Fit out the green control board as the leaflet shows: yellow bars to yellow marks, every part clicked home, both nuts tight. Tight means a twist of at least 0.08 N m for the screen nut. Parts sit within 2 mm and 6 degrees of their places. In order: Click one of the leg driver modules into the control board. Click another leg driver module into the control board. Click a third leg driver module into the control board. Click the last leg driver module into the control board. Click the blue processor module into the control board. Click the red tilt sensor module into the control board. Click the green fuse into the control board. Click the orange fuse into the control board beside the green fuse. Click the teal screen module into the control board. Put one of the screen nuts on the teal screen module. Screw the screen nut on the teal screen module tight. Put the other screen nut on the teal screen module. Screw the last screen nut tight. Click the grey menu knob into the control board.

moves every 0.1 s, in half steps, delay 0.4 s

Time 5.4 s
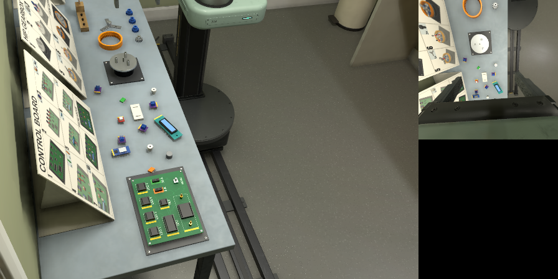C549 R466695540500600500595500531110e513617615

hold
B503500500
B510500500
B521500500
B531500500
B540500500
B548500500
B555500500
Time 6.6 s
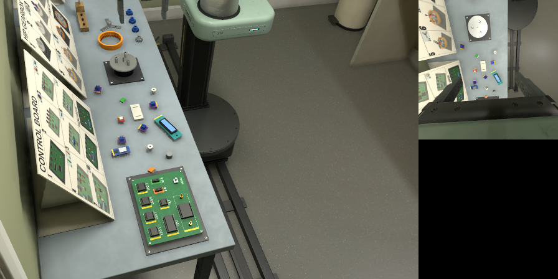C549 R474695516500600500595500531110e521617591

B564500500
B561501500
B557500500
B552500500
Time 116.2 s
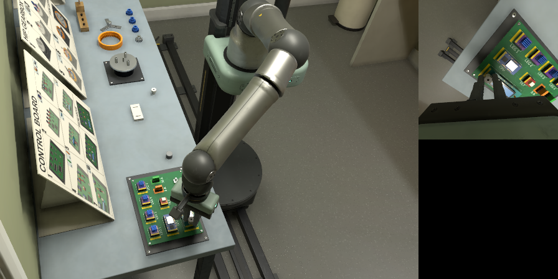C549 R515762402500600500410500543030e565668469

R499494502
R501480503
R495468520500494500500
R487464552500482500500
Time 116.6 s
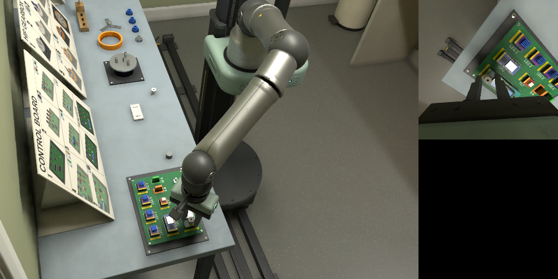C549 R515762402500600500410500543026e565669468

R479468578500464500500
R476480592500442500500
R475492594500426500500e485434542
R474498591500422500500
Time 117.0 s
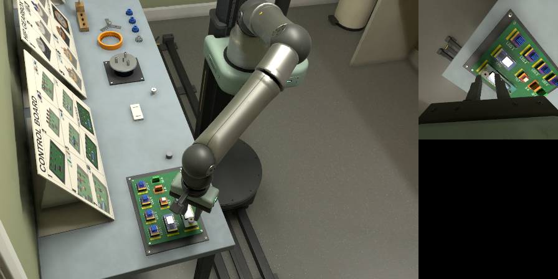C549 R513756407500600500407500537026e566662472

R478500588501422498500
R475500589502422501500
R475500589502420501500
R478498588501420498500
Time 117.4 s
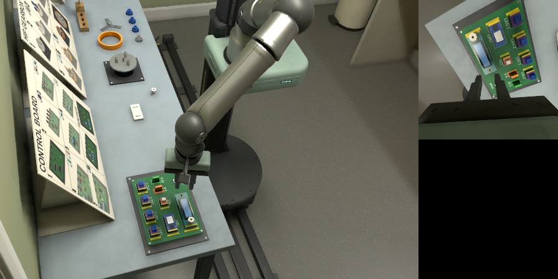C549 R508754427500600499401500486026e563647482

R476498587500422500500
R476500587500422500500
R478500588502422501500
R475500589502422501500
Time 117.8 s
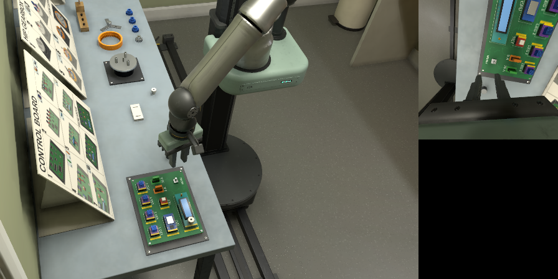C549 R502753450500600500432500426026e554635492

R478500588501420498500
R476500587501420498500
R476500587500422500500
R478500588500422500500
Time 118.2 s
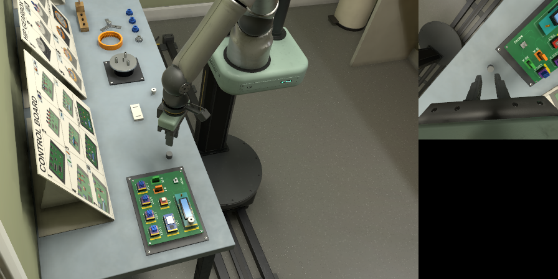C549 R498754467499600500479500402026e545627505

R475500589502420501500
R475500589502420501500
R476500587500422500500
R476500587500422500500
